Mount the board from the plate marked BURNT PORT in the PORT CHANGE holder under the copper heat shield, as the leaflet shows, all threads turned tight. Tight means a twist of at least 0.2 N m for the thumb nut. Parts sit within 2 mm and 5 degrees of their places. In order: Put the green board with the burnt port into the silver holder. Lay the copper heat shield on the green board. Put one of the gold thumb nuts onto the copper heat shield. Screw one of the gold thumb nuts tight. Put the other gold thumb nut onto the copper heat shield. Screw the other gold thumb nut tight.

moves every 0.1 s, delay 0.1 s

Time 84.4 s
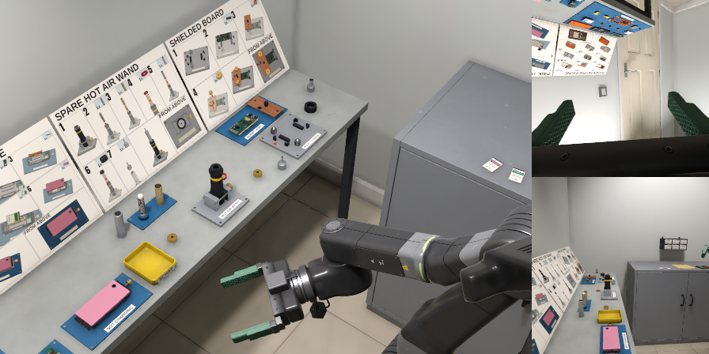C544 R481762440406529482520504402110e588680407

hold
B503500500
B511499500
B522499500
B534499500
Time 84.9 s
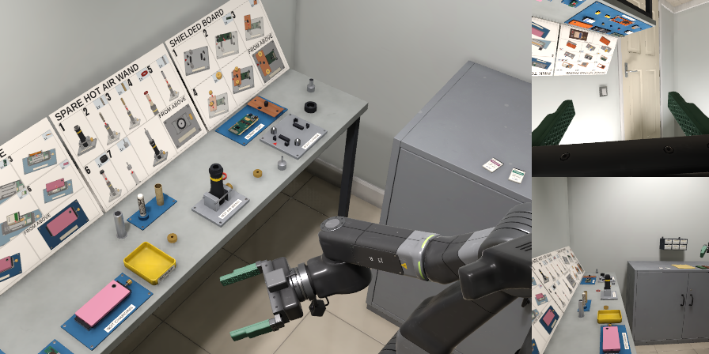C544 R480762442406529482520504402110e588680408

B544498500
B552497500
B558497500
B564497500
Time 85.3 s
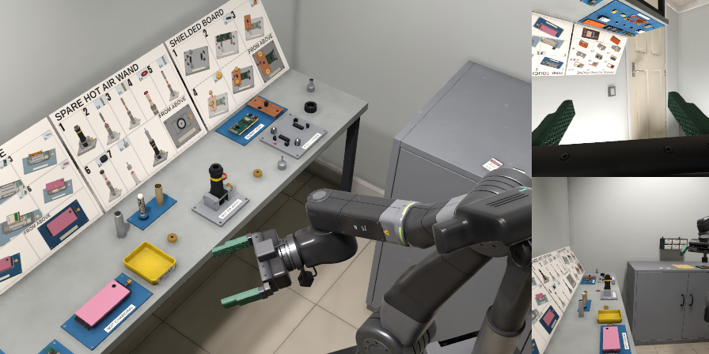C544 R475762462406529482520504402110e583680425

B567497500
B568497500
B567497500
R500500500 B564497500
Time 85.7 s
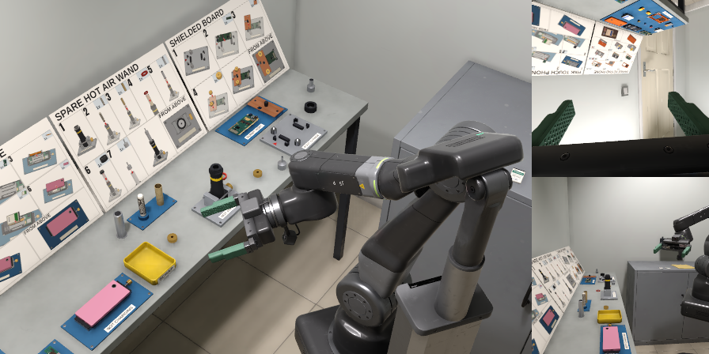C544 R467762489406529482520504402110e576680452

B559497500
B552497500
B544498500
B535499500
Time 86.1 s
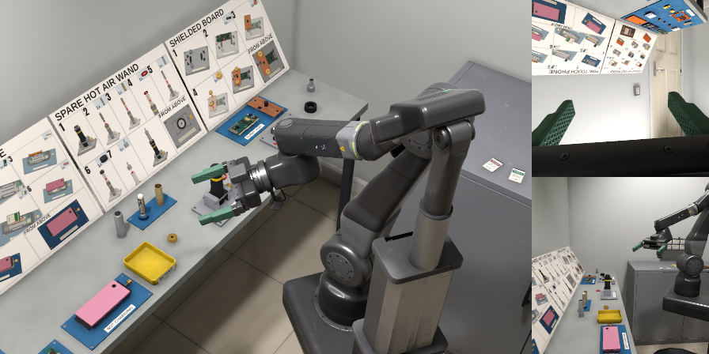C544 R460762515406529482520504402110e567680481

B525499500
B513499500
hold
hold
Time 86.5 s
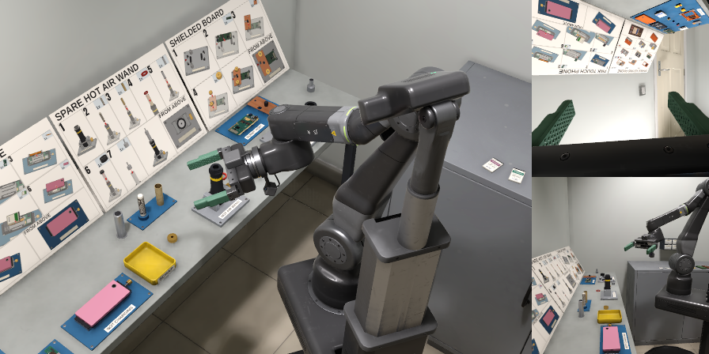C544 R458762522406529482520504402110e566680488

hold
hold
hold
R501501504503500499466
R502501510509499497500
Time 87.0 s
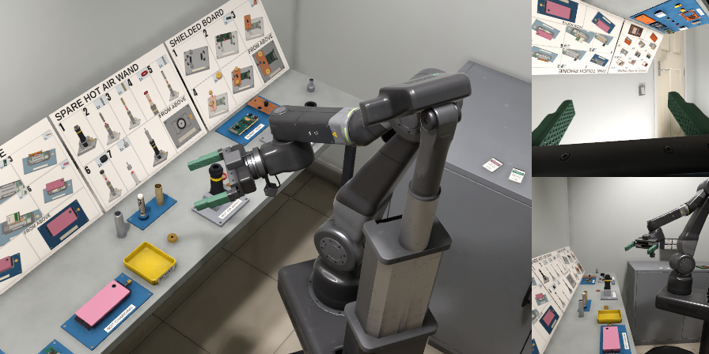C544 R458762521406529482520504402110e566680488

R504503523522498492500
R505505537534497487500
R508505549543493482500
R509504557548489479500
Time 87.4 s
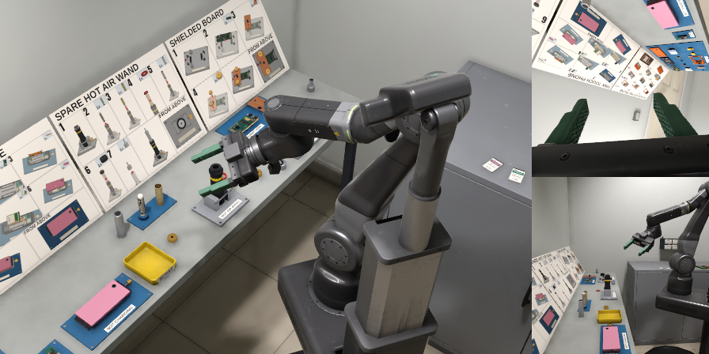C544 R461764533412547492527536411076e569681487

R510503561549486477500
R510503561547483476500
R510503560543480475500
R510503560539478473500
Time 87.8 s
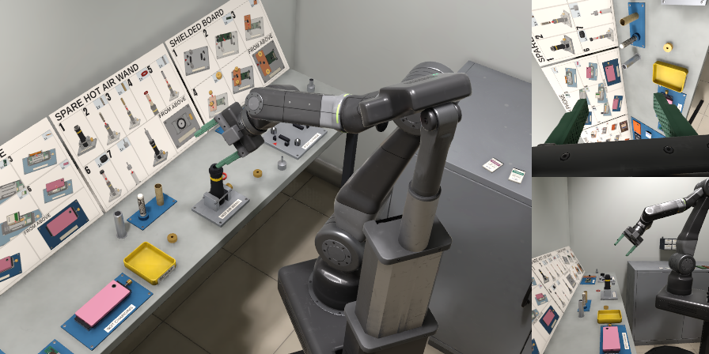C544 R465765558431571516562568460076e566679492

R511503560535476472500
R512502559531474471500
R512502559528472471500
R512501558524471471500
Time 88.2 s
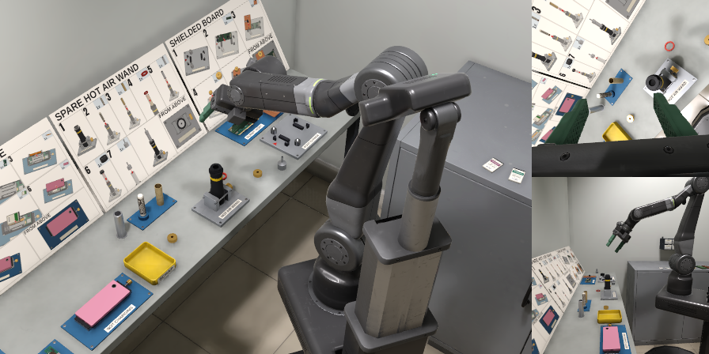C544 R469766582454583532589542519076e553677500

R512501557520470471500
R511502557517469471500
R511507556514468472500
R511514556510467473500
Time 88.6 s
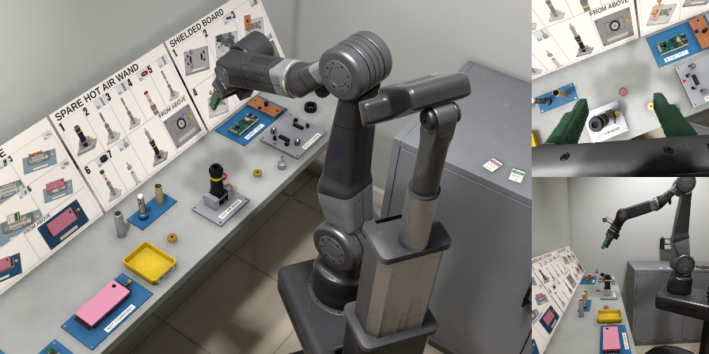C544 R474767607473588540577495564076e538677512

R511526555507466473500
R510537554504465474500
R510545553501465477500
R510549553498464479500
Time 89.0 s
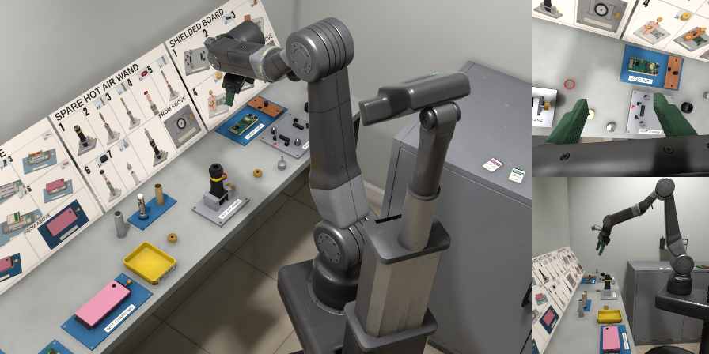C544 R478779630488592537529468590076e524681532

R510550553495463480500
R510550552492462482500
R510550551490462486500
R509549549488462489500
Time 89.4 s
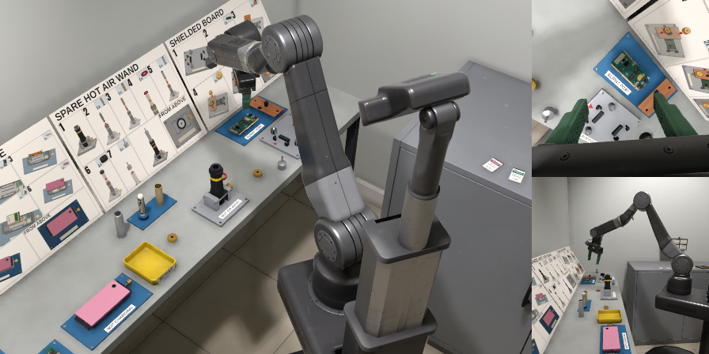C544 R482801652497597523469477592076e512696559

R508548546487463492500
R507547541487467495500
R506543529490476498500
R504535516494486500500
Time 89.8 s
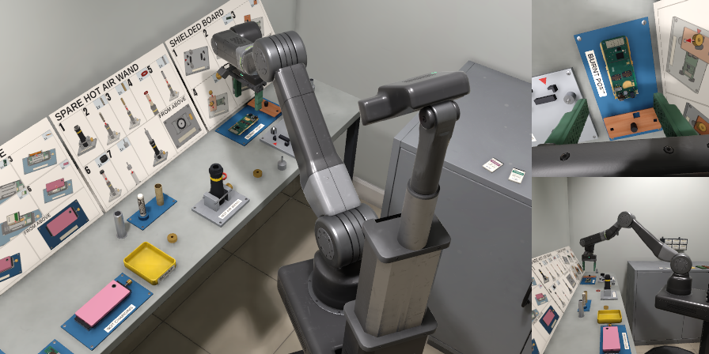C544 R485821671500600503426498567076e506721585

R501522506498493500500
R500511501
hold
R501500499
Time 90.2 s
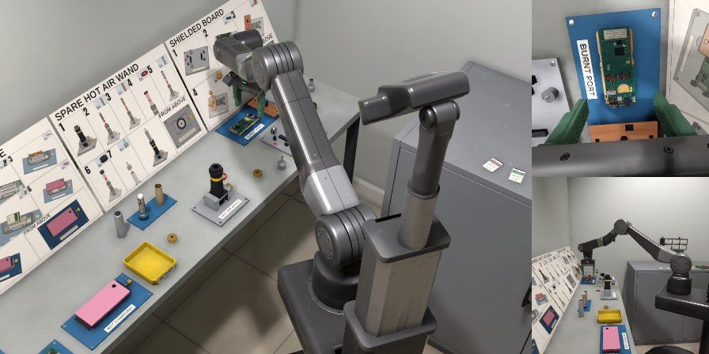C544 R485830674500600499420501560076e505732592

hold
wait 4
R501498499
hold
hold
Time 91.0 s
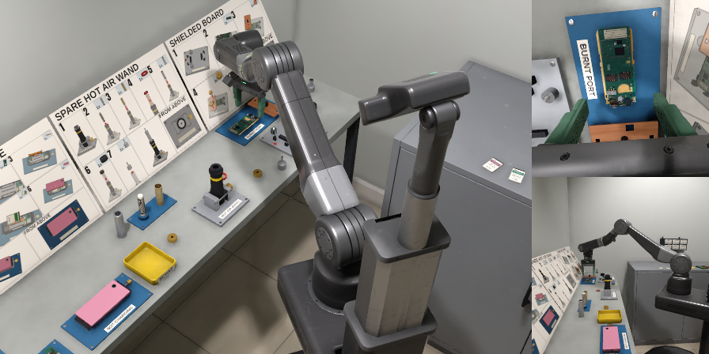C544 R486830674500600500420500560076e505732592

hold
R497501495500500500481
R494504491
R492510487
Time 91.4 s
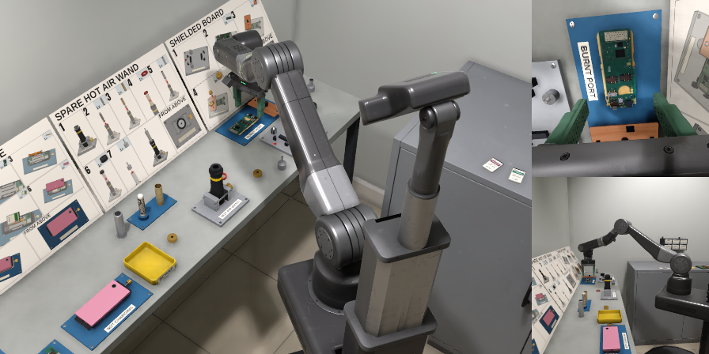C544 R484831673500600500420500560076e504731591

R491515486
R493517490
R498517496500500501500
R501512499
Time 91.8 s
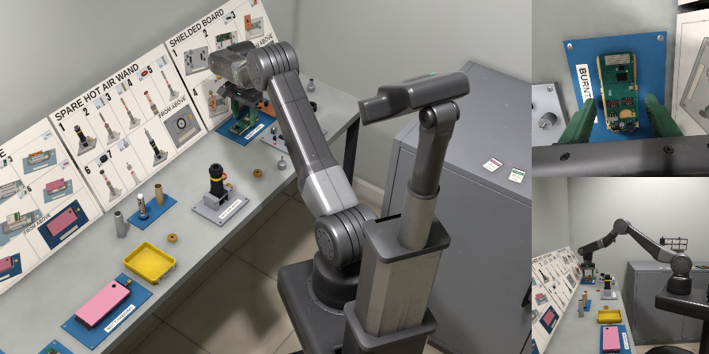C544 R482837669500600500420500560057e502732591

R501506499
hold
hold
R501499500500500500482
hold
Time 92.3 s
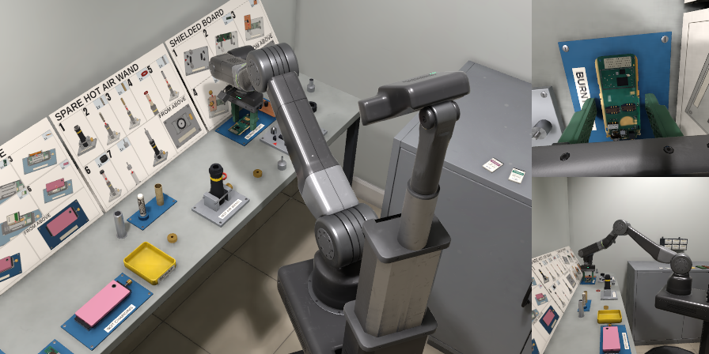C544 R482840669500600500420500560057e502733592

hold
R500499499
hold
hold
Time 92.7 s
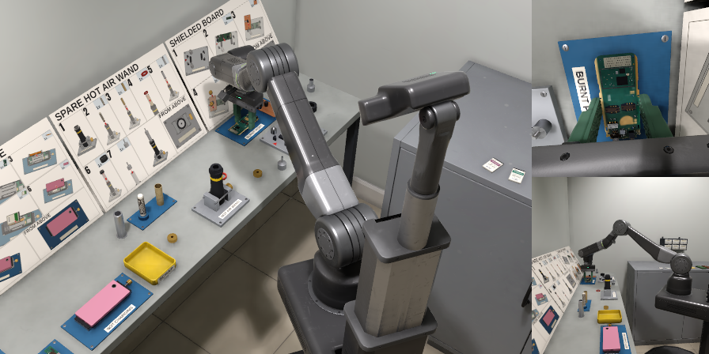C544 R482840669500600500420500560043e502734592

hold
R501499499500500500494
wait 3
R500496500
R500492500
R501484499501502500500
R503477498501506500500
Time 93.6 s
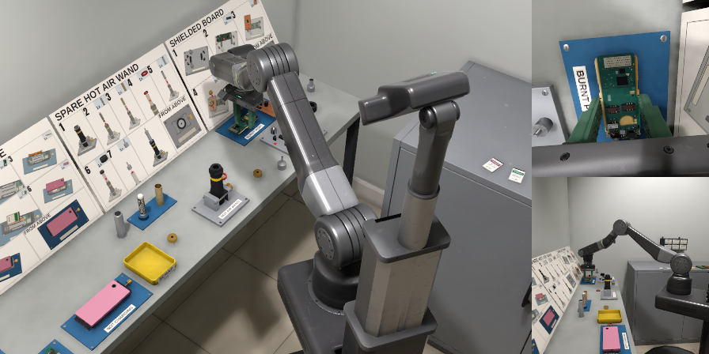C544 R482838669500600500420500560043e502732591

R507476497500516500500
R511481496499526500500
R515489494499537500500
R518495493500545500500
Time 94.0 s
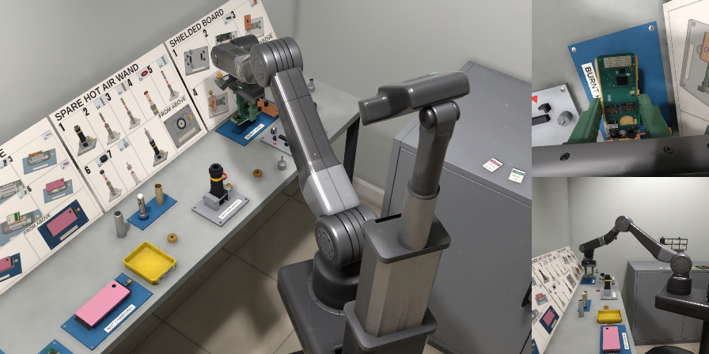C544 R484830668500600500435500576043e505727589

R519499493500548500500
R519499493500548499500
R519499493500549499500
R519499493500549500500
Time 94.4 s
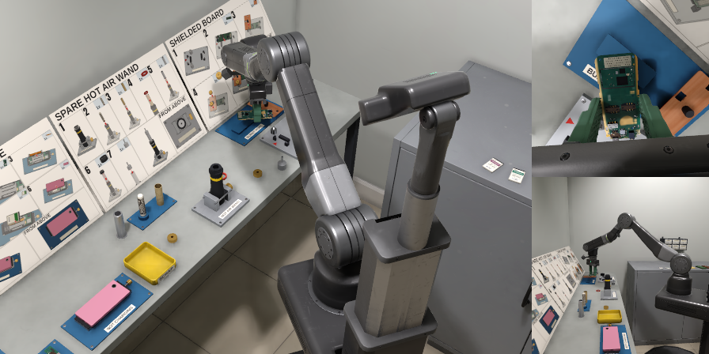C544 R492829665500600500499500600043e509722587

R519499493500549500500
R520499493500549500500
R520500493500549500500
R519499492500549500500
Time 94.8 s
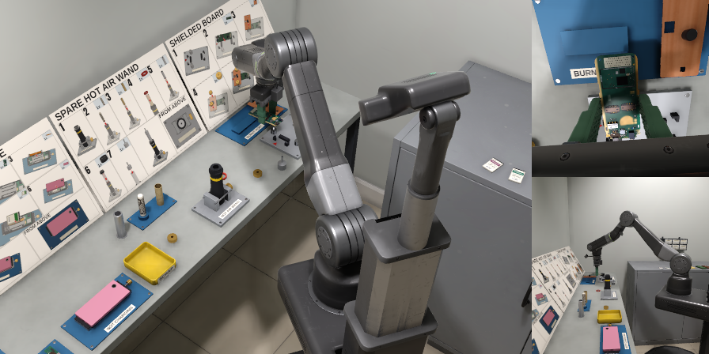C544 R501829662500600500572500569043e514718586

R519499492500549500500
R519499493500549500500
R519499493500549500500
R519499493500548500500
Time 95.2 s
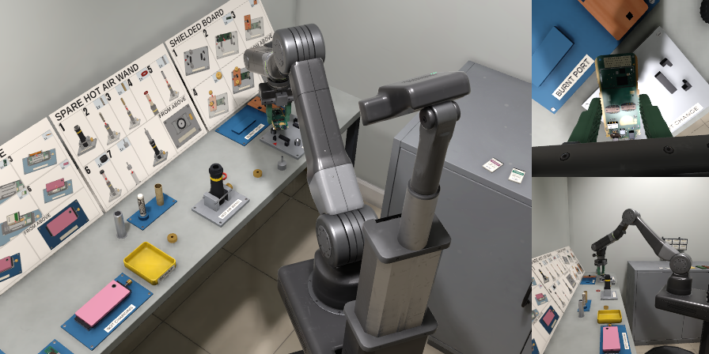C544 R508829660500600500599500513043e517716585

R517501494500544500500
R514504494500537500500
R509511496501525500500
R505516497501513500500
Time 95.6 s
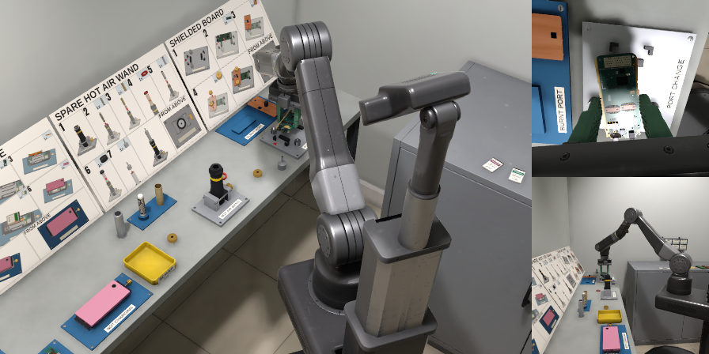C544 R516830657500600500584500446043e521714585

R502515499500505500500
R501510499500502500500
R500505499
hold
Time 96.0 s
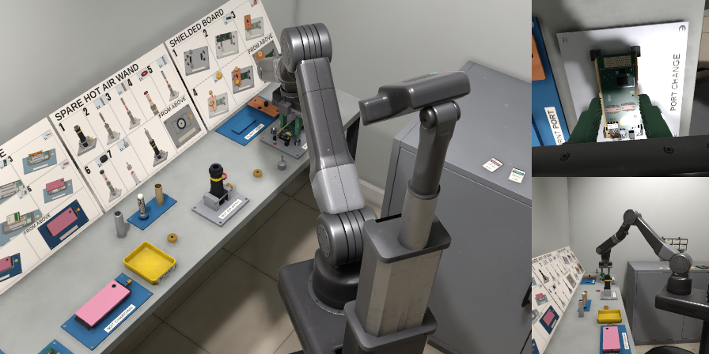C544 R517836657500600500580500440043e520716587

hold
hold
R500500500
hold
R500501499
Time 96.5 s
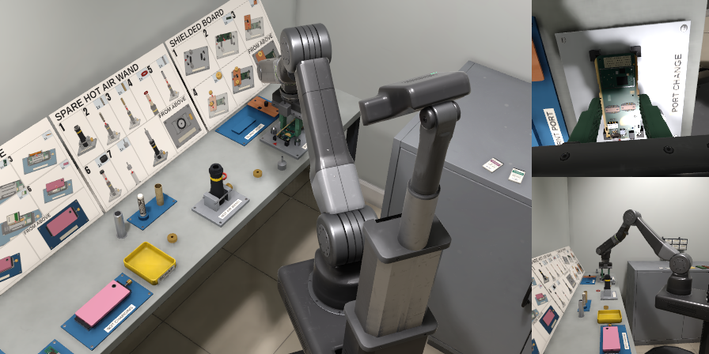C544 R517837657500600500580500440043e520717587

R500502499
R500503499
R500502499
R500501499
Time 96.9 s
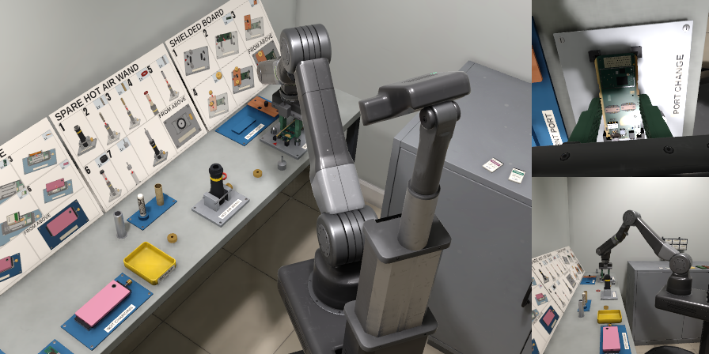C544 R517838657500600500580500440043e520717587

R500501499500500499511
hold
hold
hold
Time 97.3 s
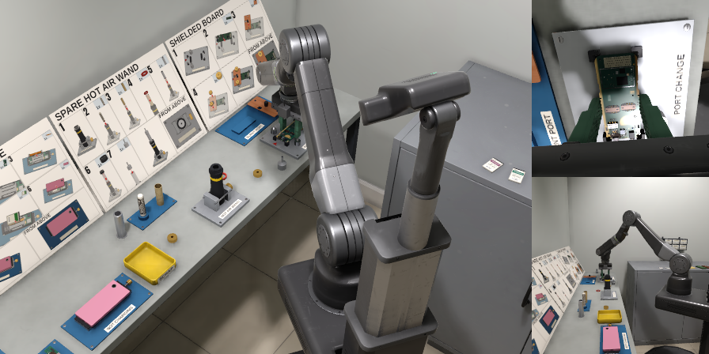C544 R517838657501600500580499440043e520718588

hold
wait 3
R500497499
R500493499
R500486501501499501500
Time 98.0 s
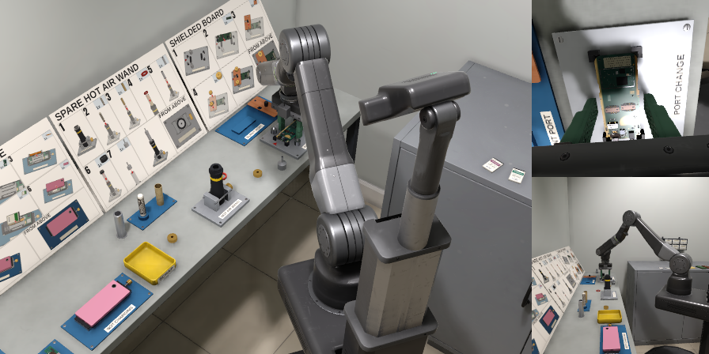C544 R517838657501600500580499440054e520717587

R498480503502496501487
R494481511505488502500
R488487520509479503500
R483494531514470503500
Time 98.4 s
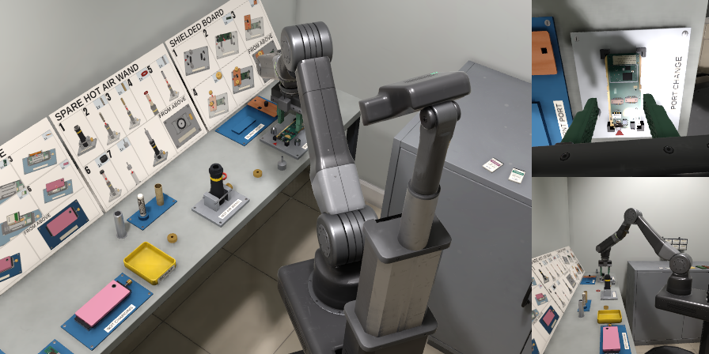C544 R515831659499600504585503447042e521714585

R478497539519463502500
R476498543522459500500
R476498542523459498500
R479497537522465496500
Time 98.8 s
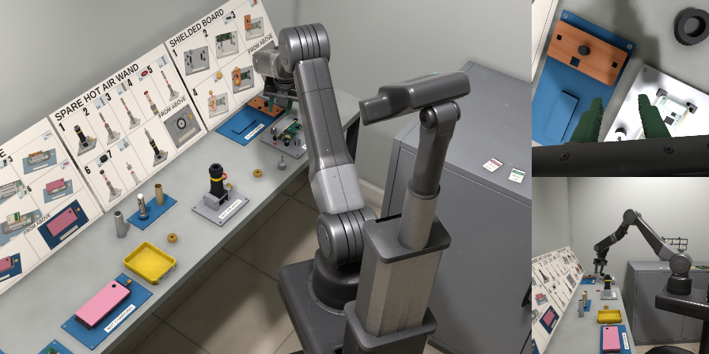C544 R505830677487595529599512506041e519718587

R483498530519472496500
R489499519513482497500
R495500509507491498500
R498500503
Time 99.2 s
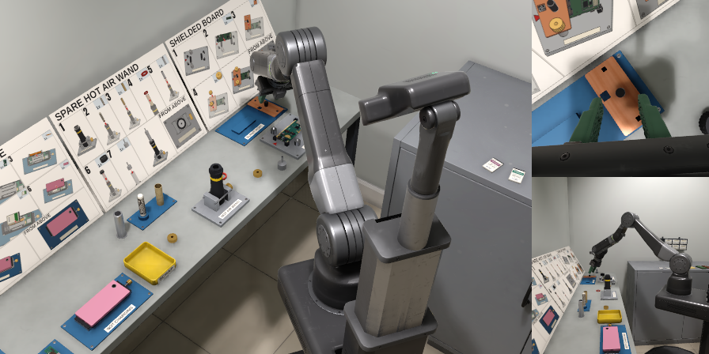C544 R500829688479588543592502540041e518721589

hold
R500499500501500500500
hold
R500499499
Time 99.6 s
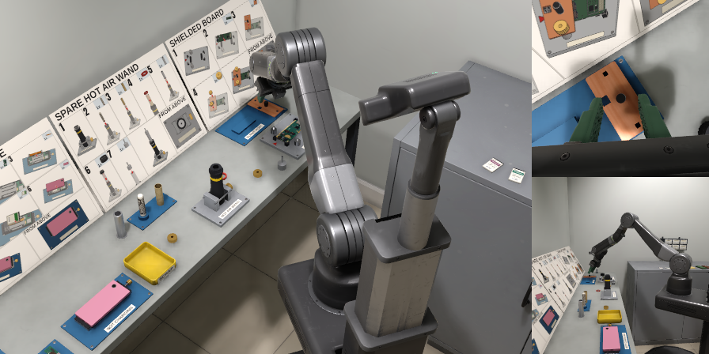C544 R499829689479587545590500543041e518721590

R500500499500500501485
R500503500
R499506502
R498510504
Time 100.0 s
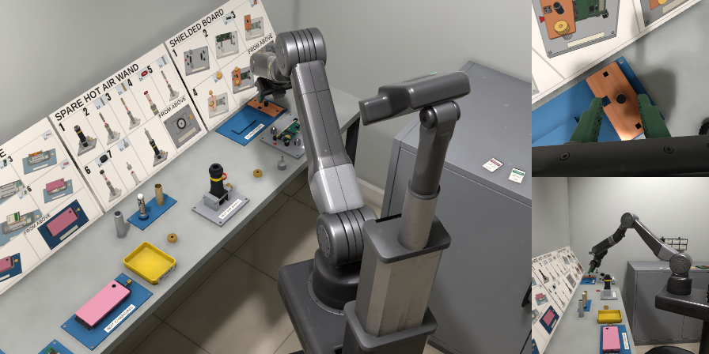C544 R499830689478587545590500543041e518721590

R498513505
R498513504
R499508502
R500504500
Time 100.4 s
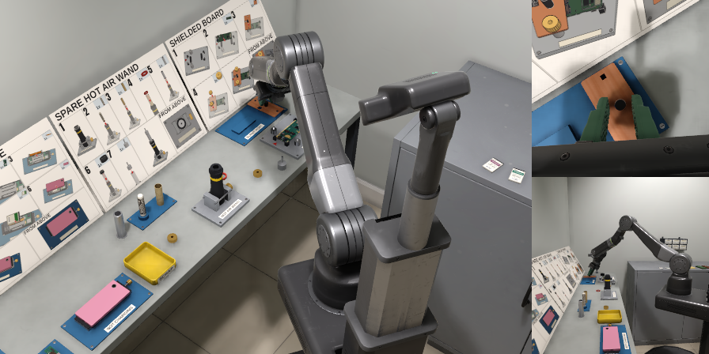C544 R498836692478587545590500543026e517726593

hold
hold
R500499499500500500474
hold
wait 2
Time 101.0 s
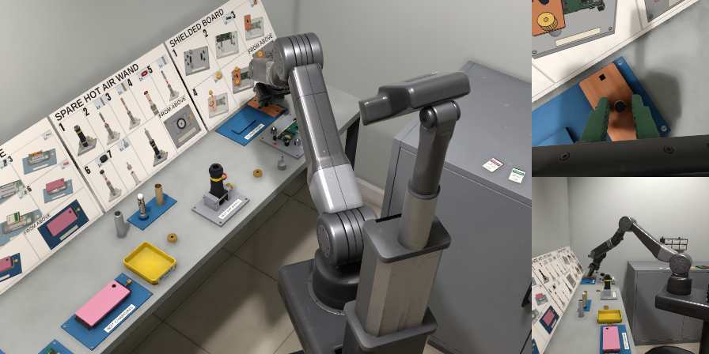C544 R498837692478587545590500543026e517727593

hold
hold
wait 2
R500496500
R500492499
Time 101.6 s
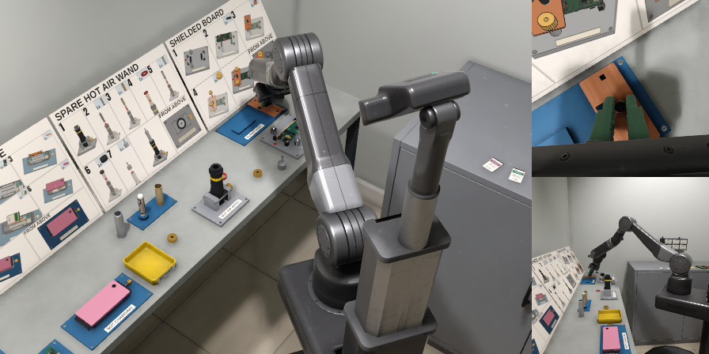C544 R498837692478587545590500543013e517727593

R501484498
R502479494
R506480484
R510486473
